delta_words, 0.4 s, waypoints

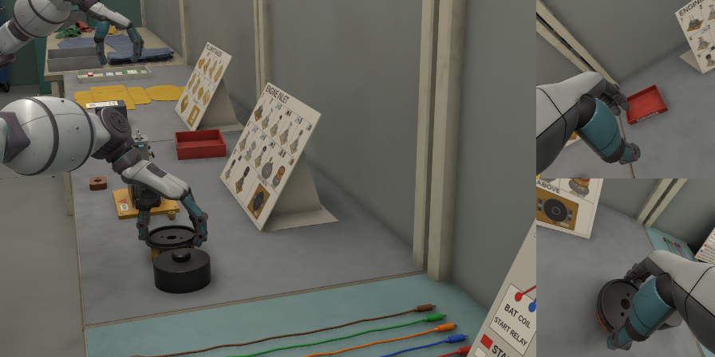R -223 576 1385, 0 100 0, 97 0 -24, 106, tips 22 -3 154, 34 124 155, 8 123 154. L -461 314 2150, 0 100 0, -95 0 -31, 70, tips 21 -13 153, 34 -103 155, 9 -103 154. Base. Camera 628, -1 31 95, 100 3 0

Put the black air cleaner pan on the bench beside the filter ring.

R up 1 tipaway 0 open 2t500499500i500501500m500501500 L right 0 open 1t500500500i500500500m500500500 B500500500
